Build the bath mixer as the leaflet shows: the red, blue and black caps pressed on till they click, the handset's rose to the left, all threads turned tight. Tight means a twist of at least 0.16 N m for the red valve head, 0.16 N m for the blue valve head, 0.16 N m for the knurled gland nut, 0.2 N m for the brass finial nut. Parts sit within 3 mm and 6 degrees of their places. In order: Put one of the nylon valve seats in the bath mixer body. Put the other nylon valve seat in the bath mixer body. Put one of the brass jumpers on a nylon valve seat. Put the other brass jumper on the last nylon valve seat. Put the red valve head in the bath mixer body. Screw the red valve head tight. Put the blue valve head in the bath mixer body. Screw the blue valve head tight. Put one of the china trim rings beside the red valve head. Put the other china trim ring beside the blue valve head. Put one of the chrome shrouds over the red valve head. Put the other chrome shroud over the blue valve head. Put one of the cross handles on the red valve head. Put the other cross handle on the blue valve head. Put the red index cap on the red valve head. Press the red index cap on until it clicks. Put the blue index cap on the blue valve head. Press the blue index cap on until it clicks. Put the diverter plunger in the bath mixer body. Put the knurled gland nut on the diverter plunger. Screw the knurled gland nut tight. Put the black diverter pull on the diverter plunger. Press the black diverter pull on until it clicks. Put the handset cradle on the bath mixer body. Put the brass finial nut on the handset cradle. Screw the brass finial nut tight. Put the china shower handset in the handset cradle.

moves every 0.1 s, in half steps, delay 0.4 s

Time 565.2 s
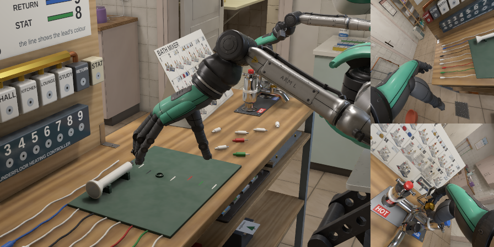C521 R570623716503598519419491558018t515531624i523564625m506566625r490540560l479540554e659576647 L493596453500600500600500499096t515512623i521394624m504394625r487393622l472396602e582578406

R500496500t500512497i499494499m500491497
Rt500513496i499494498r499501499
Rt501515495i499494498l500501499
Rt500509498i499496499m499494498r500501500
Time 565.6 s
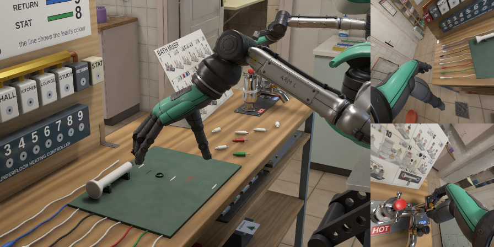C521 R570623716510598518450489586018t515531624i524563625m506565625r490540558l479541552e654575648 L492596454500600500600500499096t515512623i521394624m504394625r487393622l472396602e582578406

R503496499499496497500t500501500i500499500m500499500r501500500l500499500
R503498499499480497500t500499500i500501500m500501500l500499501
R504500500498446499500t500498500i500501500r500499500
R507500499497422501500t499498500i500502500m500502500
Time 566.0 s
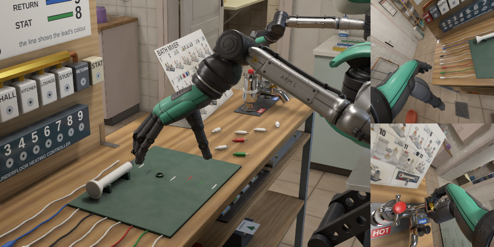C521 R570623716510598518451489586018t515531624i524563625m506565625r490541557l478542551e653575648 L493596454500600500600500499096t515512623i521394624m504394625r487393622l472396602e582578406

R507500499497418501500t499498500i500502500m500503500
R504500500499422502500t500498500i500501500
R504502501499424502500i499500499m500501499
R503500503497424501500e468492509
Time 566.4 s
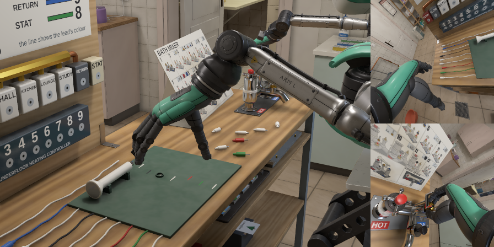C521 R570623716505598519424491565023t515528624i524566626m506567626r491541557l478541552e658576647 L493596453500600500600500499096t515512623i521394624m504394625r487393622l472396602e582578406

R501498503499436502500m500499500
R499494502501466503500m500499500
Rt500499500r500500503l501500502
Ri501501501r500499504l500500502
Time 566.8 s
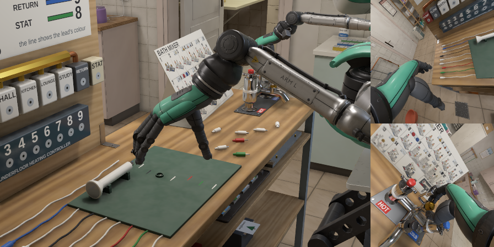C521 R571624717494598518401491514027t515527624i523567625m506569625r490540557l478541552e656576648 L493596453500600500600500499096t515512623i521394624m504394625r487393622l472396602e582578406

Rr500500507l501499505
Rl500499503
Rt500502500i500498500m500498500r499500505l501499505
Rt500505500i500494500m500495500
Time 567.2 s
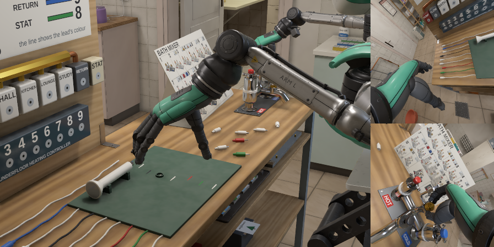C521 R571623717490598518400490499027t515526624i524568625m506569625r491540560l478541554e653575648 L493596453500600500600500499096t515512623i521394624m504394625r487393622l472396602e582578406

R498500499r500500501
Rt500504500i500496500m500498500
R500500500499502502500t501505499i499498499m500498499
R499500502499504502500t501512497i499495498m500495498r500500497l500500498
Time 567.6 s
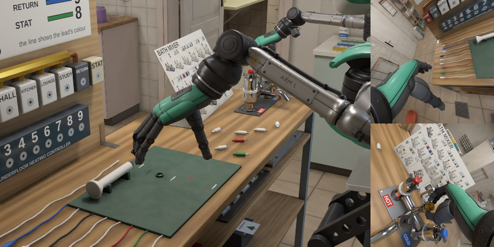C521 R570623717490598517400490499022t515528624i524565626m506566625r490540566l479539559e653575648 L493596453500600500600500499096t515512623i521394624m504394625r487393622l472396602e582578406

R497502501500508500500t502518494i498492497m499492497
R498502499500532500500r500500497l501500497
R498500499500560500500i499492498m500492497r500500497
R496500499500574500500r500500497l501500498
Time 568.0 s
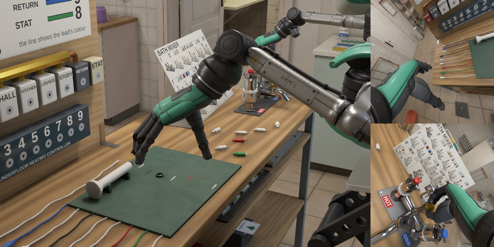C521 R570623717490598517401489501020t515529624i524564625m507565625r490540565l479539559e653575648 L493596453500600500600500499096t515512623i521394624m504394625r487393622l472396602e582578406

R496500500502576501500m500492497r500500497l500500498
R496498500502578501500r500500497l500500498
R496498500502584501500
R495498502502582501500r500501498l500501498
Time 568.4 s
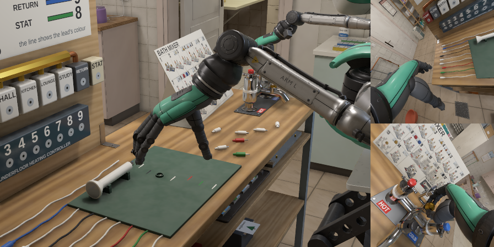C521 R570623716497598519407490537018t515531624i524562625m507565625r490540561l479539556e658576647 L493596453500600500600500499096t515512623i521394624m504394625r487393622l472396602e582578406

R497496503502552501500
R499496502
Rm500491497r499501499l500501499
hold
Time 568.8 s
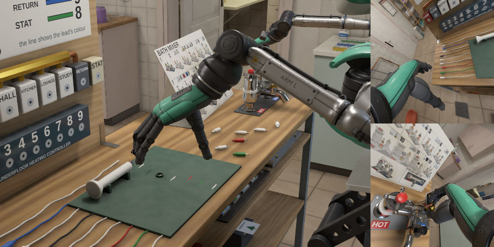C521 R569623716509598518448490585017t515531624i524562625m506565625r491540558l479540553e655575648 L493596453500600500600500499096t515512623i521394624m504394625r487393622l472396602e582578406

Rt501511497i499495499m500494498r500501499
R502498501500498500500t500503499i500499499m499498499r501500500l500499500
R502498501500486500500t500499500i500501500m500501500
R503500499498456499500t500499500i500502500m500502500r500499501
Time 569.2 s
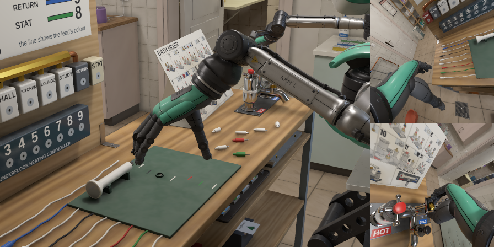C521 R569623717509598517450490586018t515530624i524562625m507564625r490541557l478541552e653574648 L493596453500600500600500499096t515512623i521394624m504394625r487393622l472396602e582578406

R505502498498428499500t499499500i500502500m500503500
R506502500500420500500t499498500i500503500m500503500
R506502502500422500500
R504500501500424500500
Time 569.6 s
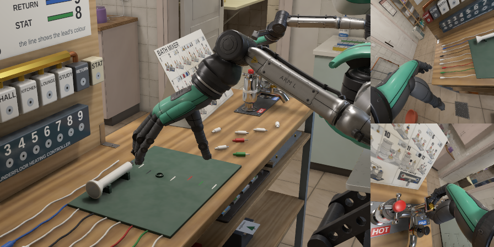C521 R569623716506598518433491573022t516528624i524564625m507566626r491541558l478540552e655575648 L492596453500600500600500499096t515512623i521394624m504394625r487393622l472396602e582578406

R504500501497426501500i500503500r500500503l500500502e475494507
R502500501497430501500t500499500r500500504l501499505
R499496502499454504500r500499504
Rr500500502l500500502
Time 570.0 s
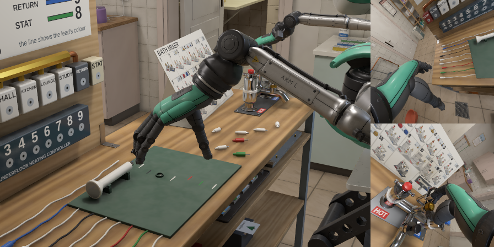C521 R570623717497598520405491531026t515526624i524566625m506569626r491540558l478540552e658576647 L493596453500600500600500499096t515512623i521394624m504394625r487393622l472396602e582578406

R501500498500498500500i499500500r500500502l500500502
Rr500500502
Rl500500502
Rt500502500i500498500m500496499r499500503l500500502
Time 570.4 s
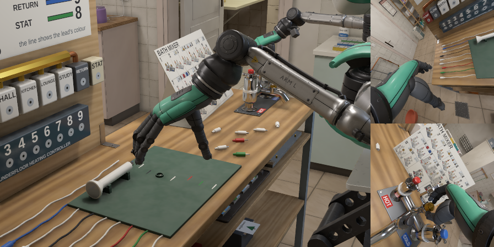C521 R570623717489598517401489498028t515526624i524568625m506569626r491540562l479539557e652576649 L493596454500600500600500499096t515512623i521394624m504394625r487393622l472396602e582578406

Rt500504500i500496500m500494499
R500498500i500496500m500495500
R500498500500502500500t500499500i500496500m500496500
Rt500502500i500499500m500499500
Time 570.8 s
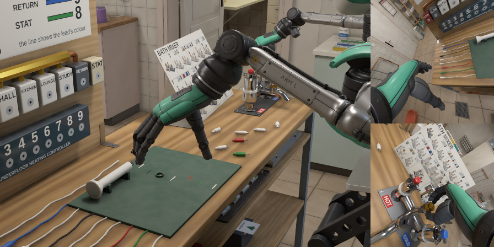C521 R570623717490598517401490498027t515526624i523568625m506568625r490540565l478539559e652576649 L493596453500600500600500499096t515512623i521394624m504394625r487393622l472396602e582578406

R500498500500504500500t501508498i500498499m500497498r500501498l501500498
R502498501500512500500t501515496i499496498m499495497r500500497
R500500500501536498500t501515496i499494498m499494497l501500497
R499498497501562498500t501514496i499493498m500493497r500500497
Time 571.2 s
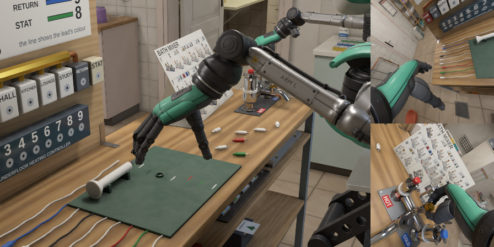C521 R570623717490598517401490500022t515527624i523564625m507564626r490540566l478539560e652576649 L493596453500600500600500499096t515512623i521394624m504394625r487393622l472396602e582578406

R497498497502574501500m500493498r500500497l501500497
R496498499501576503500t502515496i499492498r500500497
R496496499502578501500r500500497l500500498
R494496498502584501500m500492497r500501497l500500498
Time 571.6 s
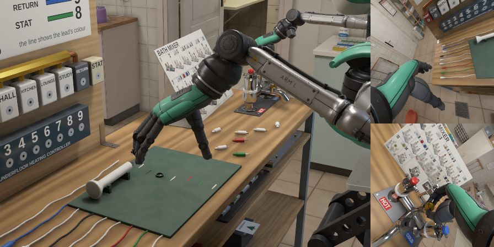C521 R570623717497598519406491532019t514530624i524564625m506564625r490540562l479539556e657575647 L493596453500600500600500499096t515512623i521394624m504394625r487393622l472396602e582578406

R494496500502580501500l500500498e461484510
R496494500502548501500
Rr500501498l500501498
hold
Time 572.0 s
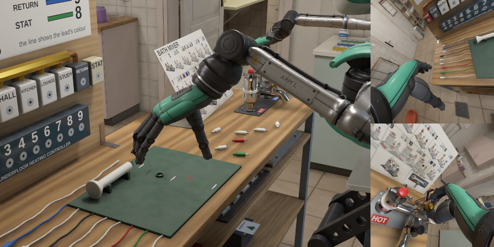C521 R570624717507598518439490579019t514530624i524564625m506564625r490540559l479540553e657575648 L493596454500600500600500499096t515512623i521394624m504394625r487393622l472396602e582578406

hold
R499496497504498495500t502510497i499495499m500495498
R497496497506488490500t500502500i500499500m500499500
R499498497504458491500t500499500i500501500m500501500r500500501l500500501
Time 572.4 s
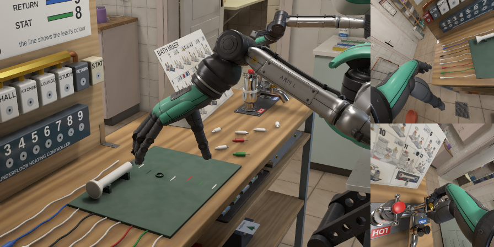C521 R570623717510598517450490586019t514529624i524563625m506563625r490541557l478540551e653573648 L493596454500600500600500499096t515512623i521394624m504394625r487393622l472396602e582578406

R503500497500428496500t500499500i500501500m500501500
R508500497498418499500t500499500i500502500m500502500
R509500499499420502500t500498500i500503500m500502500
R506502502499424502500i500502500m500501499
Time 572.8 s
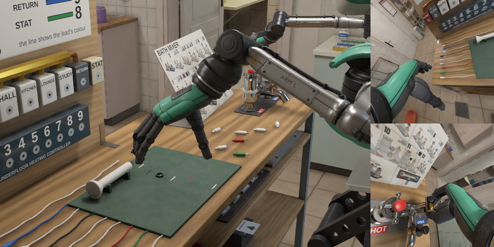C521 R569623717512597521438490578022t514527625i524564625m506564626r490541557l478541551e654574648 L492596454500600500600500499096t515512623i521394624m504394625r487393622l472396602e582578406

R505502504497426501500
R502502501497434501500i500501500m500501500r500499504l500500502
R500500500499460502500l500500503
Ri500501500l500499503
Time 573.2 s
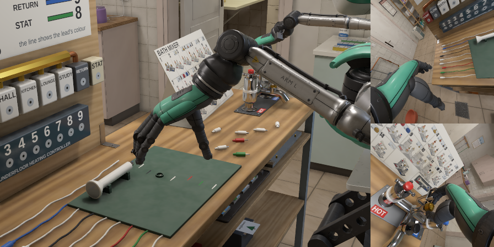C521 R570623717497597525403491524026t514526624i524567625m506567625r490541558l478541552e659576647 L493596453500600500600500499096t515512623i521394624m504394625r487393622l472396602e582578406

Ri500501500r500500502l500500502
Rr500500502l500500502
Ri500501500r500500502l501500502
Rt501501500m500499500r500500504l501499503
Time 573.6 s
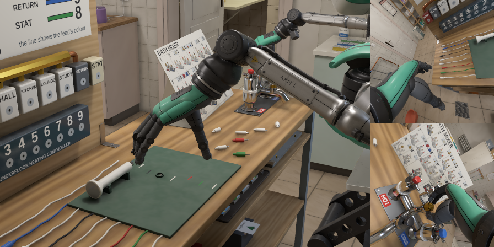C521 R570623717490597523401490500027t514526624i524568625m506568625r490540561l478540555e655576648 L493596454500600500600500499096t515512623i521394624m504394625r487393622l472396602e582578406

Rt501505500i500496500m500495500l501499503
hold
Rt500505500i500496500m500495500
R501500498500502500500t500502499i500501500m500499499
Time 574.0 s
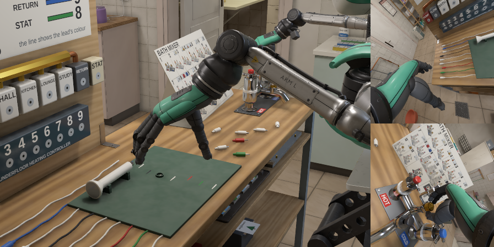C521 R570623717490597523401490500027t515526624i524568625m506567625r490540565l479539558e655576648 L493596454500600500600500499096t515512623i521394624m504394625r487393622l472396602e582578406

R501500498500504500500t501508498i500498499m500496498r500500498l500500499
R501500498500506500500t502514496i499494498m500493497r500500497l500500497
R501500498501524498500t502517495i499492498m499491497l501500497
R499500497501550498500r500500497
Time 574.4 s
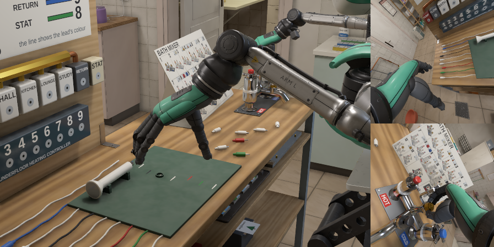C521 R570623717490597523401490501022t514528625i524565625m506565626r490540566l479539560e655576648 L493596453500600500600500499096t515512623i521394624m504394625r487393622l472396602e582578406

R499498497500568500500t503516495r500500497l501501497
R497498497502574501500r500500497
R496498499502576501500i499492498m500491496r500500497l500500498e494488504
R494498498502580501500r500500497l500500498
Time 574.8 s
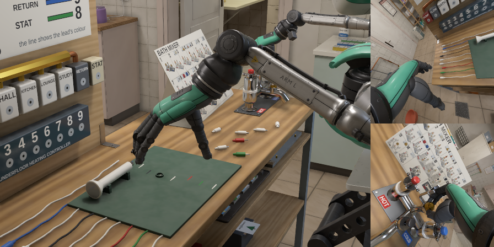C521 R570623717497597524404491526018t514531624i524564625m506564625r491540563l479539557e658576647 L493596453500600500600500499096t515512623i521394624m504394625r487393622l472396602e582578406

R494496500502586501500
R496496500504566501500
Rr499501498l500501498
hold
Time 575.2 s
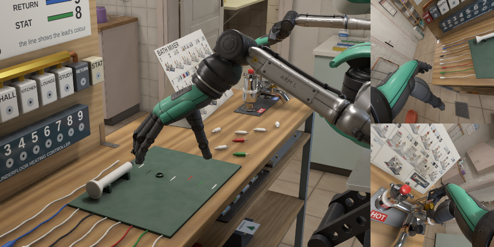C521 R570624716510597521434491574018t514531624i524564625m505564625r491540559l479540553e657574647 L493596454500600500600500499096t515512623i521394624m504394625r487393622l472396602e582578406

R500496500501502498500t503514496
Rt502510498i498494499m501494498r500502499l500501499
R499496497
R499496497
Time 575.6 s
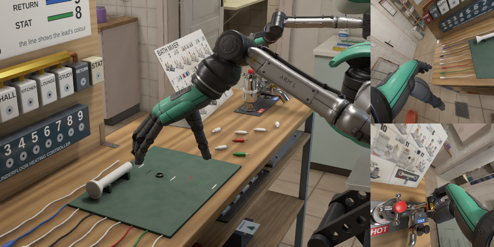C521 R570624717514597520451490586018t515531624i524564625m506564625r490541557l479541551e652573648 L493596454500600500600500499096t515512623i521394624m504394625r487393622l472396602e582578406

Rt502509497i499495498
R499496497500498500500t501504499i500497499m500497499
R499498497500494500500t500499500i501500500m499500500
R501498498500468500500i500501500m500501500
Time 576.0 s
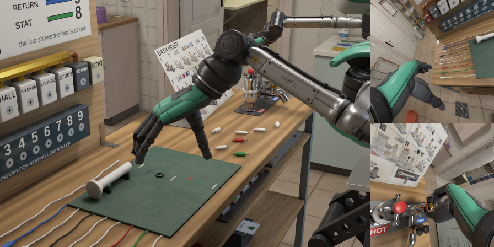C521 R570623717515597520451490587019t515530624i524565626m507564626r490542556l478542551e651573649 L493596454500600500600500499096t515512623i521394624m504394625r487393622l472396602e582578406

R503500497498436499500t500499500i499502500m500502500
R506500496498422499500t500498500i499503500m500502499
R508502501498422499500t500497500i500504500m500503499
R507502503497424501500
R506500502497426501500t500498500i500501500r500499501l500500501
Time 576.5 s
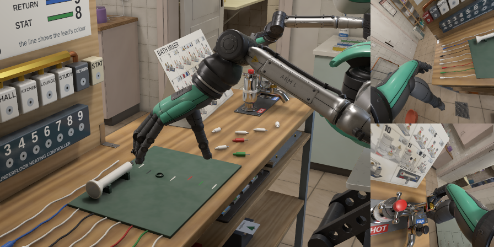C521 R569623716510597522431491572023t515528624i524566626m506567626r490542556l478542551e656574648 L493596453500600500600500499096t515512623i521394624m504394625r487393622l472396602e582578406

R504500501499432502500r500499502l500499501
R501498503499456502500i500499500r500499506l501498505
R502500501499484502500m500499500r500499505l500499503
Rr500499504l500499502
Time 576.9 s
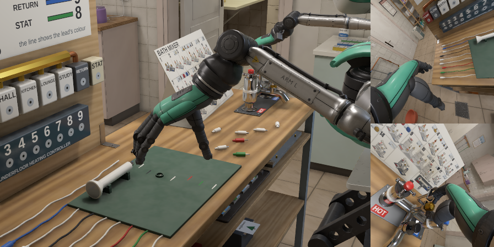C521 R570623716499597524405491531029t515526624i524570626m506569625r490542556l478542551e659576647 L493596453500600500600500499096t515512623i521394624m504394625r487393622l472396602e582578406

R501500498500500500500r500500502l500500502
Rl501499502
Rt500503500i500497500m500497500r500500503l501499504
Rt500505500i500495500m500495500r500500503
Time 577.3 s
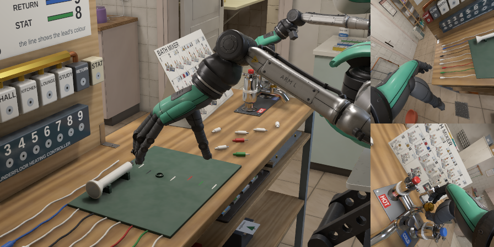C521 R570623717492597523401490505029t515525624i523569626m506569625r490540562l478540555e656576648 L493596454500600500600500499096t515512623i521394624m504394625r487393622l472396602e582578406

Rt500505500i500495500m500495500
R500498500500502500500t500502500i500498500m500499500
Rt501506498i500498499m500497498r500500499
R500500500502504501500t501510497i500496499m500495498r500500497l500500498
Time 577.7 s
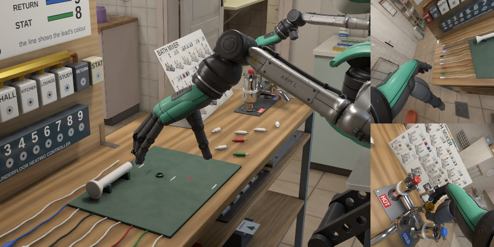C521 R570623717492597523401490505023t515528624i523566626m506566625r490540565l479539559e656576648 L493596453500600500600500499096t515512623i521394624m504394625r487393622l472396602e582578406

R500500500502512501500t501512497i499496499m500494498l501500497
R498498499500536500500i499495499m500493498r500500497
R498498499500560500500r500500497l501501497
R496498499500574500500t501511497
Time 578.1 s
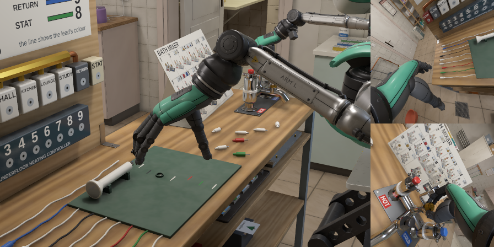C521 R570623717492597523401490506020t515529624i524564625m506565625r490540565l479539559e657576648 L493596453500600500600500499096t515512623i521394624m504394625r487393622l472396602e582578406

R496498500502578501500t501513496i499494498m499492497r500500497l500500498
R494498500502580501500t502515495i499492497m499490496l500500498
R496498500502586501500t502516495r500500497l500500498
R496496500502576501500i499493498l500501498
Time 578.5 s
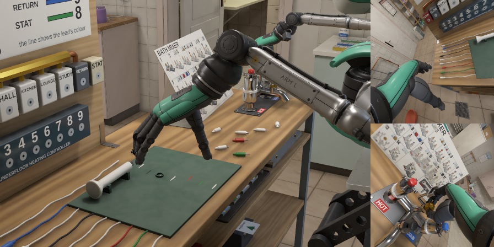C521 R570623716501597524411490544019t515530624i523563625m507565626r490540561l480540555e659576647 L493596453500600500600500499096t515512623i521394624m504394625r487393622l472396602e582578406

R497496501503544499500r499501498
hold
hold
R500496500500498500500t501514496i499494498m500492497r500501499l500501500
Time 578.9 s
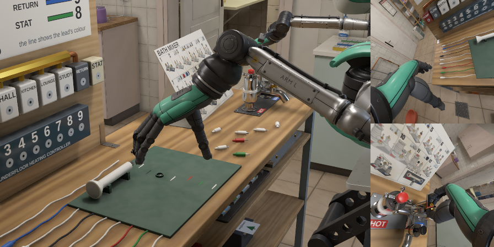C521 R570624716513597520445490583018t515531624i524562625m506565625r491540558l479540553e652575649 L493596454500600500600500499096t515512623i521394624m504394625r487393622l472396602e582578406

R501496498500488500500t500506499i500498500m500497499
R503498499500460500500t500499500i500501500m500501500r500499500l500499500
R505500498498430499500i500501500l500499500
R507500499498420499500t499499500i500502500m500502500
